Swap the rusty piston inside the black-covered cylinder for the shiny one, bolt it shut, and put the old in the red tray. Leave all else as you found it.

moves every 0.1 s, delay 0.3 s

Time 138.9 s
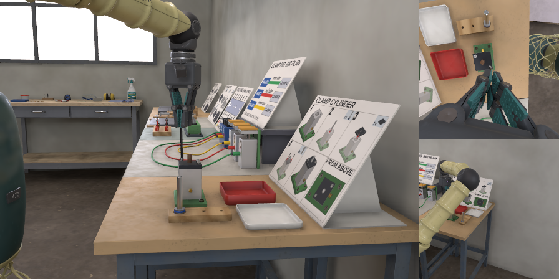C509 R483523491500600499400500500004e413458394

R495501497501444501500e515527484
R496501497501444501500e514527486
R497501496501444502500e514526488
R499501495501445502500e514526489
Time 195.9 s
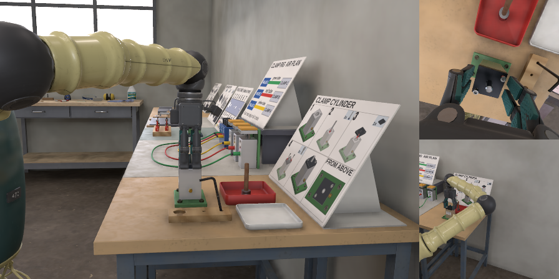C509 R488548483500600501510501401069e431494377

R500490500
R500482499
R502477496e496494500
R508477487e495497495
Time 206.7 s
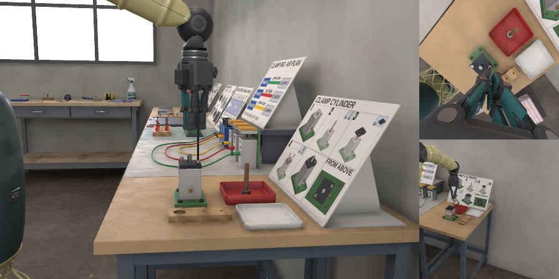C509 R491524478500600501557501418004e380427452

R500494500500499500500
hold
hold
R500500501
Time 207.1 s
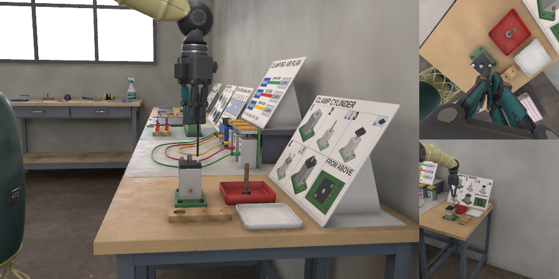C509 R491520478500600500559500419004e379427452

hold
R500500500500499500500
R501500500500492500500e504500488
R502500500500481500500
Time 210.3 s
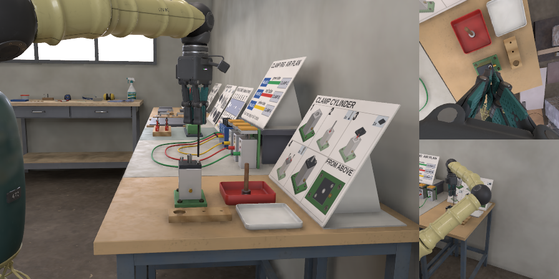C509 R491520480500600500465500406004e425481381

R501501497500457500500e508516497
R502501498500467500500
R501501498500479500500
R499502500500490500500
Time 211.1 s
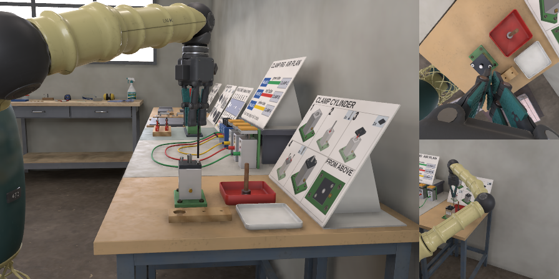C509 R491521478500600500562500422004e430490378

R500503500
R500502500
hold
hold
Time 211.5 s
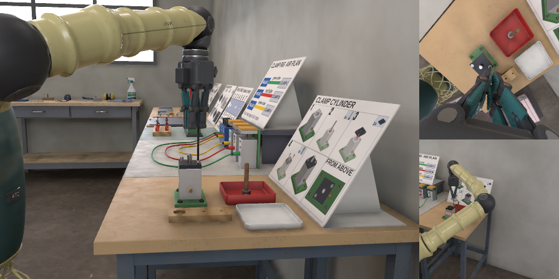C509 R491523477500600500562500422004e430491377

R500501501500510500500e501500501
R499501503499523500500
R499501504499536500500e495488504
R499501505500546500500e493485504
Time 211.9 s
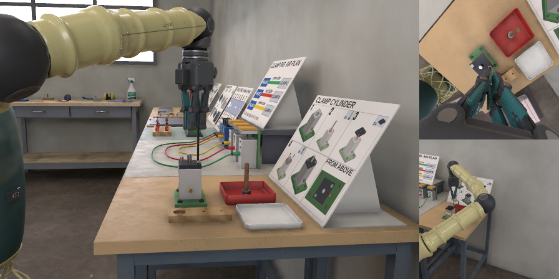C509 R491523477500600500558500418004e430491377

R499501505500551500500e492483505
R500501505500553499500e492482506
R501501505499553499500e492481508
R502501505499553500500e491480509
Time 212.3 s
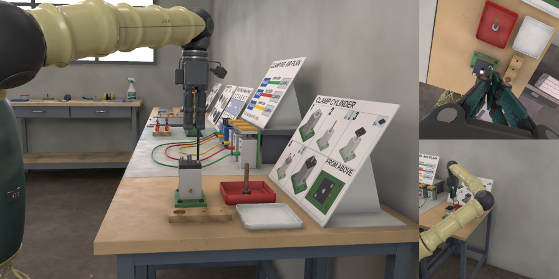C509 R491523480500600500487500401004e427485379

R503501505500554500500e491479510
R503501504500555499500e490479510
R504501503499555499500e489479511
R505501502499556500500e489479513
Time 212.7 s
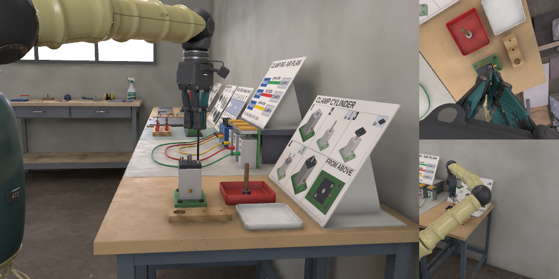C509 R492523482500600500420500441004e423476383

R505501501500556500500e489478513
R505501499500555499500e488478512
R504501498499556499500e487478514
R504501497499557500500e486477516
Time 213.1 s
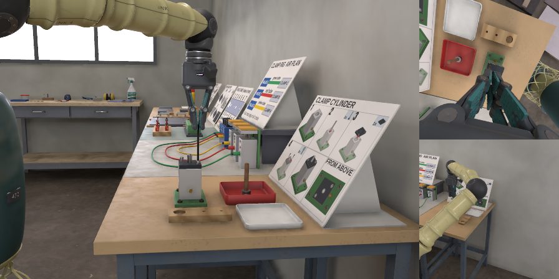C509 R494523482500600500400500510004e419467388

R504501496499558500500e485476517
R503501496499559500500e484476519
R501501495499559500500e483476520
R500501495499558501500e482476522
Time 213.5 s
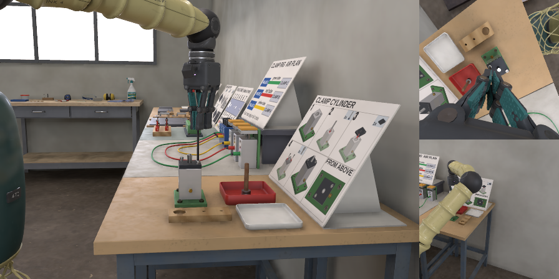C509 R496523481500600501442500582004e412457394

R499501495499558501500e481476524
R498501495499559500500e479477526
R497501495499559500500e478477528
R496501496499558500500e478476531
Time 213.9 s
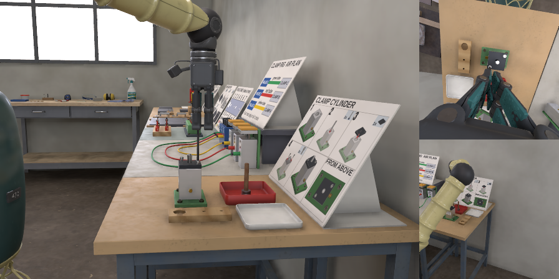C509 R496524479500600501527500596004e404447403

R495501497499558500500e477477535
R494501499499558500500e477478540
R494501500498559500500e477480544
R495501501498558500500e478483547
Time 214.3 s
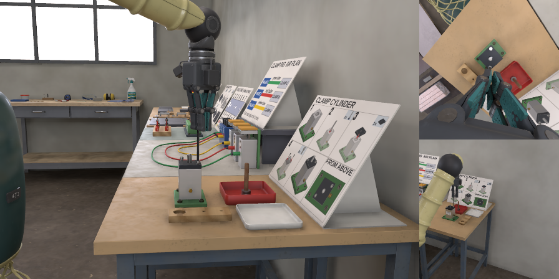C509 R494524477500600501595500530004e395437416

R495501501498556500500e479487549
R496501502498551500500e482490547
R496501502499544500500e486493542
R497501502499532500500e490496533
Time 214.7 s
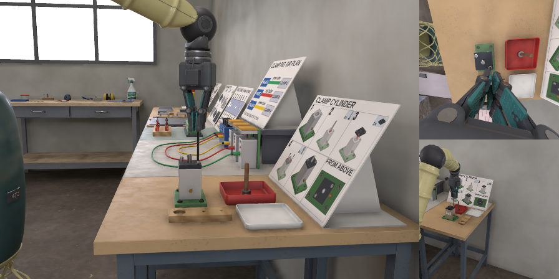C509 R492524477500600501585500448004e386429435

R499499501499519501500
R500496500499505501500
R500492500499497501500
R499488500
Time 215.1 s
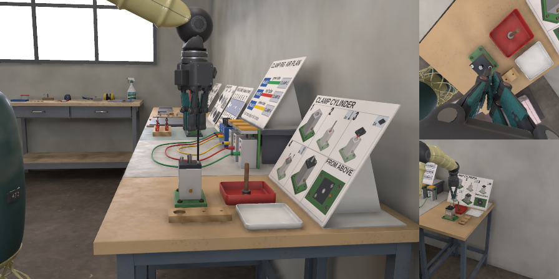C509 R491524478500600501557500418004e381427449

R499490500
R500495500
hold
hold
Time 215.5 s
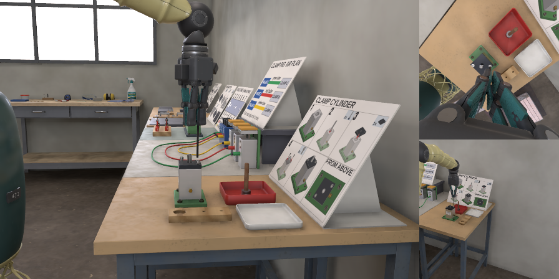C509 R491520478500600500560500420004e380427449

R500500501
hold
R500500500500499500500
R501500500500491500500
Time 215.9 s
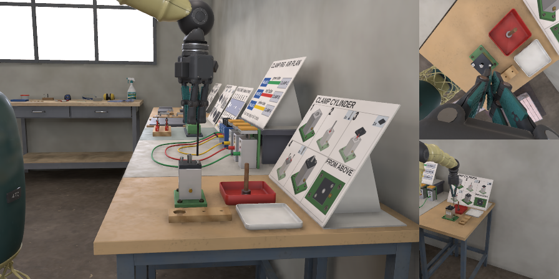C509 R491520478500600500560500420004e380427449

R502500500500481500500e507502480
R503500499500468500500
R503499498501457500500
R503500499501449500500e518511454
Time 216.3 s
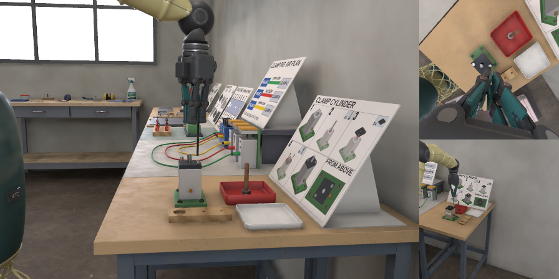C509 R492520478500600499575500433004e382427445

R504500499501444500500
R505501500501442501500e524517455
R505500501500442501500e525519459
R505501503500442500500e524521463
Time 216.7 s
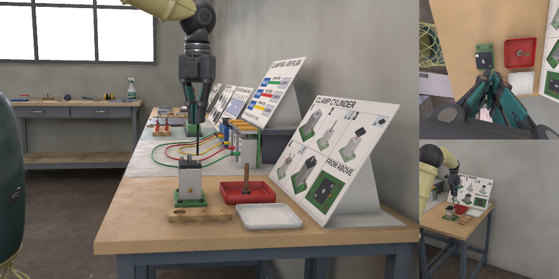C509 R493520477500600500600500495004e388432427

R504501503501442500500e523523466
R503500504501443501500e522523470
R502500505501443501500e522524473
R501501506501442500500e521524476
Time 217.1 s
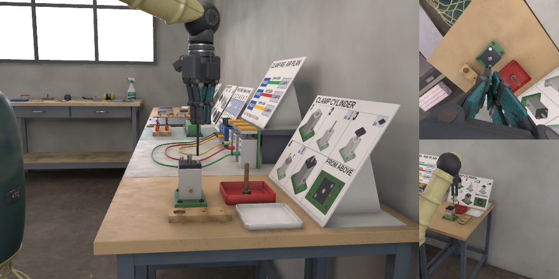C509 R495520478500600500568500574004e399440410

R500501505500442500500e520524478
R498500505500442500500e519524480
R498500505501442501500e518523482
R497501504501442501500e517523484
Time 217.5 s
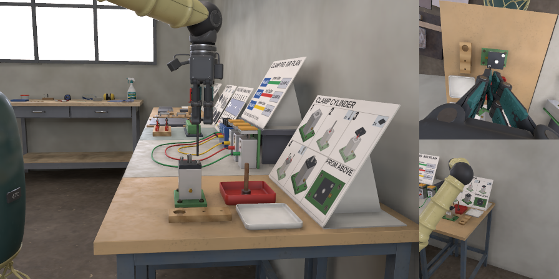C509 R496520480500600500476500597004e408451399

R497501504500442500500e516523485
R496501503500443500500e515523486
R495500502501444501500e514522487
R495501501501444501500e513523487
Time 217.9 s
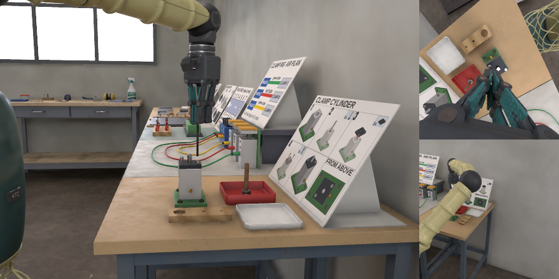C509 R495520482500600500410500544004e415461392

R496501500501445500500e513522489
R496501499500445500500e512522489
R496500498500445500500e512521490
R496501498500445500500e511521491
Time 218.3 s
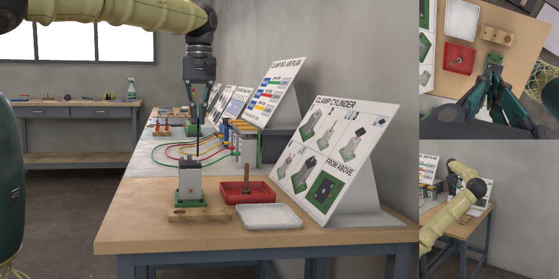C509 R493520482500600500407500463004e420471386

R497501497500446501500e510521492
R498501496500447501500
R500501496501447501500e509520493
R499501496501448501500e510520493
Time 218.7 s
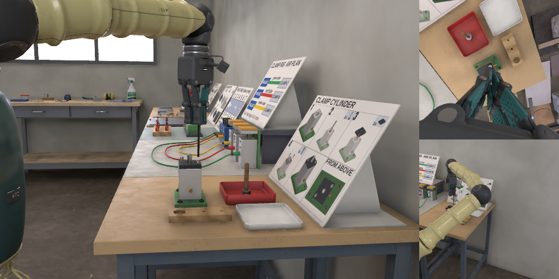C509 R491520481500600500455500411004e425480382

R500501496500451500500e509519495
R501501497500456500500e507516496
R501501498500466500500
R501500499500477500500
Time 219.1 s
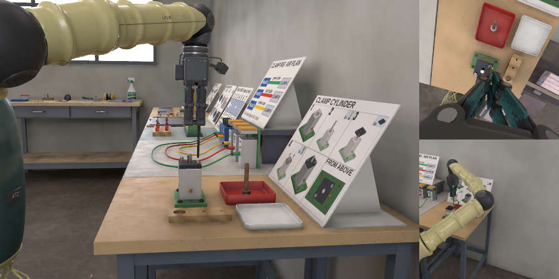C509 R491521478500600500537500407004e429488379

R500502499500489500500
R500503500
R500504500
R500504501500500500500
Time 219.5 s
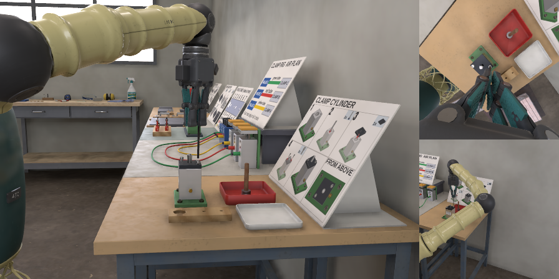C509 R492522478500600500562500422004e430491378

R500504501
R500504500
hold
hold
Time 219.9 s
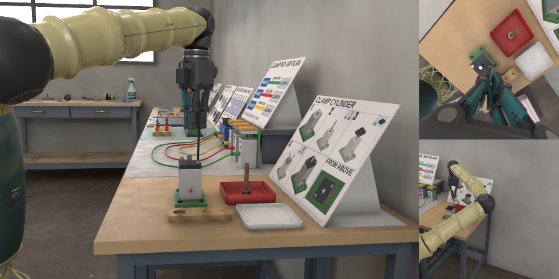C509 R492523478500600500562500422004e430492378

hold
R499501501500510500500e501500501
R499501502499523500500
R499501504499536500500e496489503
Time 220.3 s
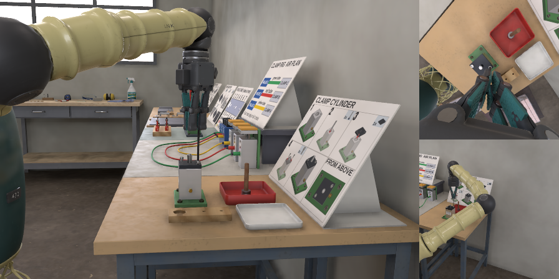C509 R492523478500600500562500422004e430492377

R499501505499546500500e494486504
R499501505500551500500e492483504
R500501505500553499500e491482505
R501501505500553499500e491481507
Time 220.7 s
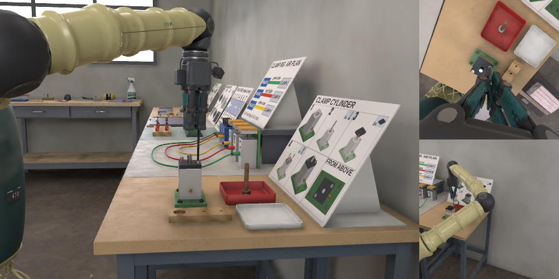C509 R491523479500600500517500401004e429488379

R502501505500553500500e491480508
R502501505500554500500e491480509
R503501504499555500500e491480510
R504501503499555500500e491480511
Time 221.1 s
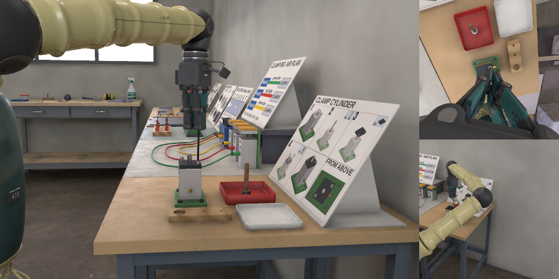C509 R492524481500600500442500419004e425479382

R505501502500556500500e490479511
R505501501499556499500e488479511
R504501500499556499500e488479512
R504501498499556499500e487478512
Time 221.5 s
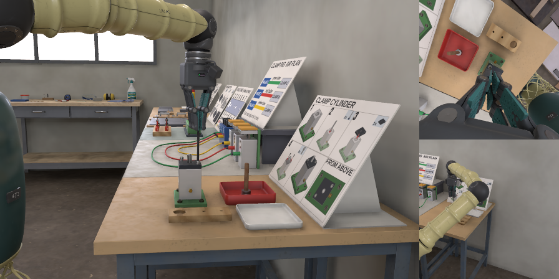C509 R493524482499600500401499489004e421470386

R504501497499557500500e486477514
R504501496499558500500e485476516
R503501496499558500500e484476517
R501501495499559500500e482476519
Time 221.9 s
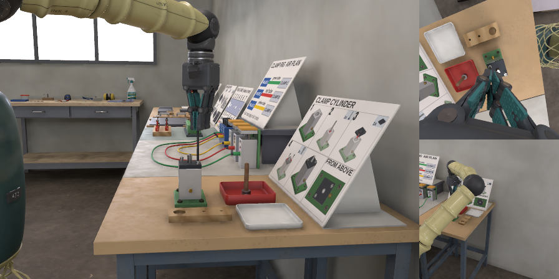C509 R495524481500600501434499575004e415461392

R500501494499559500500e481476520
R499501495499558500500e481476522
R498501495499558500500e480476524
R497501496499559500500e479476527
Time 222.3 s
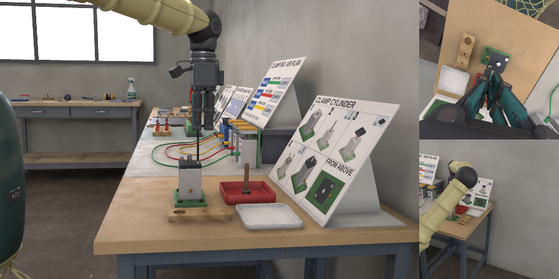C509 R496524479500600501516499599004e407451399

R496501496499559500500e478476530
R495501497499558500500e477476534
R495501499499558500500e477477538
R495501500499559500500e477479542
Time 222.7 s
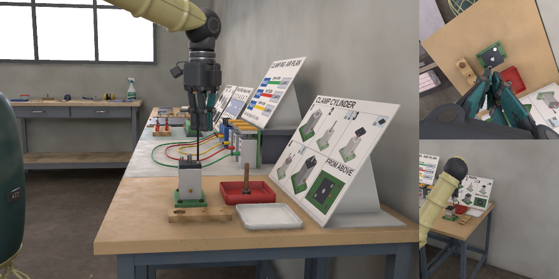C509 R495524477500600500581500559004e399440410

R495501501498559500500e477481546
R495501501498556500500e479485548
R495501502498551500500e481488546
R496501502499543500500e485492541
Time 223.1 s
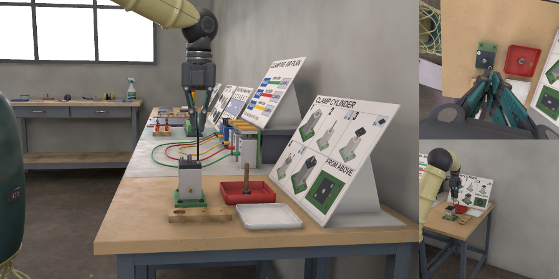C509 R493524477500600501597501475004e389432427

R498501502499531500500e490496532
R499499501499519501500
R500496500499506501500
R500493500499498500500
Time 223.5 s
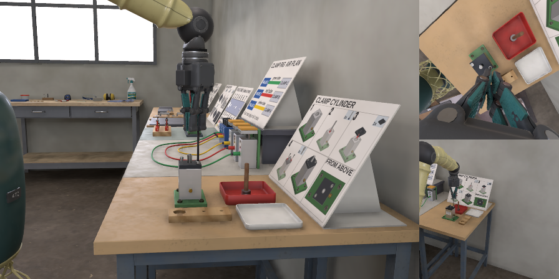C509 R491524478501600501562500422004e382428444

R499488500499497500500
R499489500
R500494501500499500500
hold
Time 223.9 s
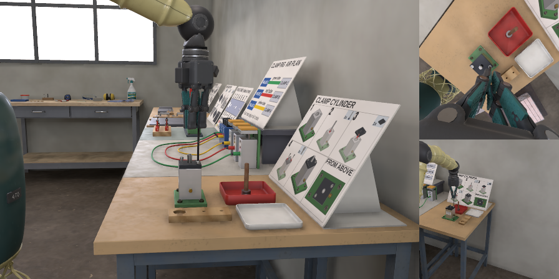C509 R491521478500600500559500419004e381427446

R500500500
hold
R500500500500496500500
R502500500500486500500e506502485
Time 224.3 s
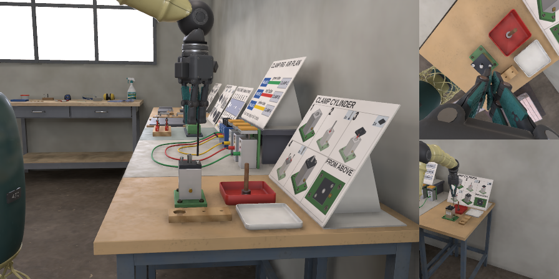C509 R491520478500600500560500420004e381427446

R503500499500474500500
R503500498501462501500e514506465
R503500499501452501500e518510457
R504500499501447500500
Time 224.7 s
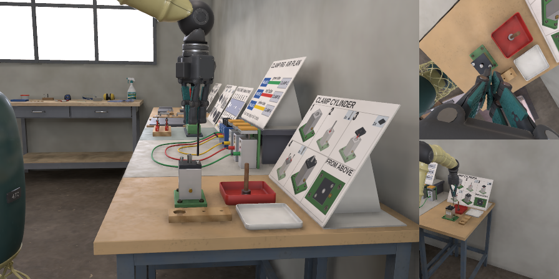C509 R492520478500600500575500434004e383428440

R505501500500443500500e522517456
R505500501500442500500e524520458
R505501501501442500500e523522462
R503501502501442501500e523523466
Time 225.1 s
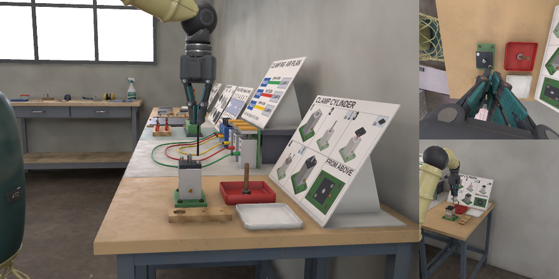C509 R494520477500600500600500506004e391433422

R503500504500442501500e523523470
R503500505500442500500e523524473
R501501505501442500500e521524475
R500501505501443501500e520524478
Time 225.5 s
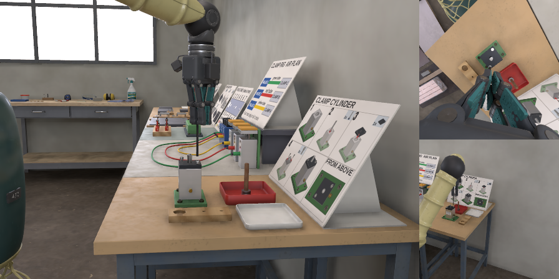C509 R496520478500600500550500587004e401443407

R499500505501442501500e520524481
R499501506500442500500e519524483
R498501505500442500500e517524484
R497501504501442500500e516523485
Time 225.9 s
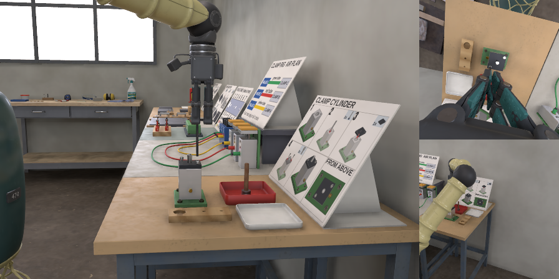C509 R496520480500600500476500597004e410454397

R496501503501443501500e515523486
R495500502500444501500e515522488
R496500501500444500500e514522488
R496501501501444500500e512522489
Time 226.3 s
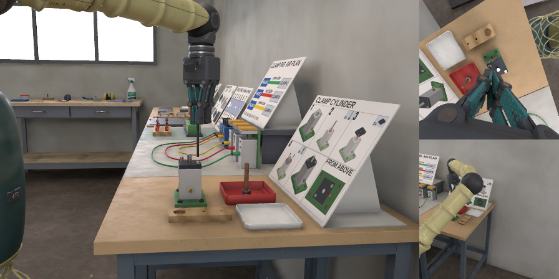C509 R494520482500600500410500544004e417464390

R495501500501445501500e512522490
R496501498500445501500e511521490
R496501498500445500500e511521491
R497501498500446500500e510521491
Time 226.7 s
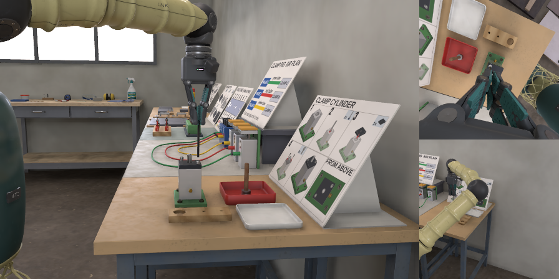C509 R492520481500600500411500454004e422473385

R498500496500447500500
R499501496501447501500e509520493
R499501496500447501500e510522494
R500501496500449500500e509519495
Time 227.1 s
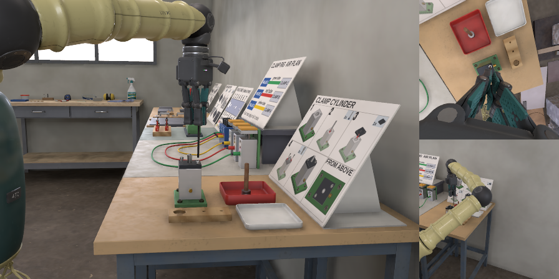C509 R491521480500600500473500404004e426482381

R500501497500452500500e508516496
R501501497500461500500
R501501498500472501500
R501501499500483501500
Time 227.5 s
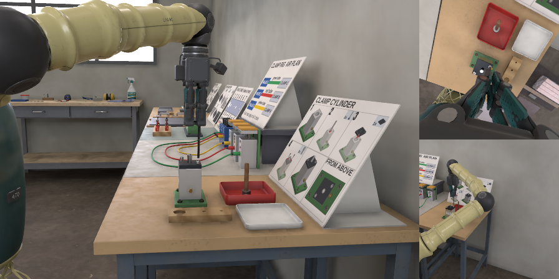C509 R491521478500600500545500411004e430490378

R500502500e502506499
R500503500
R500504500
R499504501
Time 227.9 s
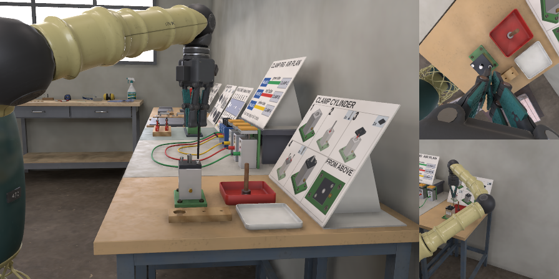C509 R492522478500600500563500422004e431493378

R499504501
R500503500
R500502500
hold
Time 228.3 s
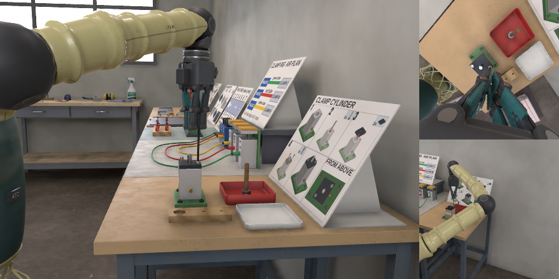C509 R492524478500600500562500422004e431494378

hold
R500501501500510500500
R499501502500523500500e497494501
R499501504499536500500
R499501505499546500500e494485504
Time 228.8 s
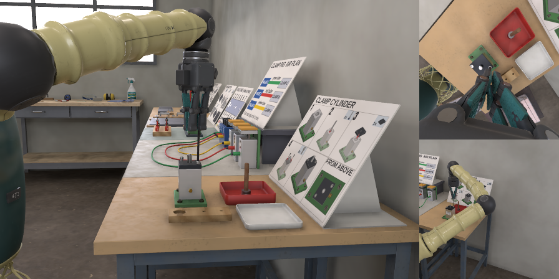C509 R492524478500600500561500421004e431493377

R499502505499551499500e493484504
R500502505500552499500e492482505
R501501505500553500500e492482506
R502501505500554500500e492481508
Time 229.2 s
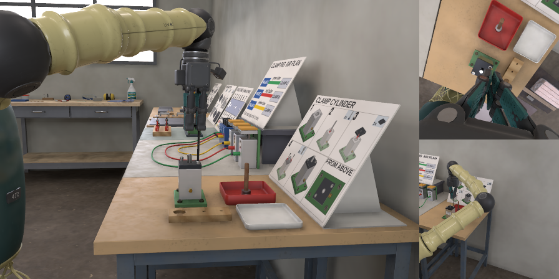C509 R491524479500600500498500400004e428487379

R502501505499554500500e492480509
R503501504499555500500e491479510
R504501503500555500500e490479509
R505501502500556499500e490480510
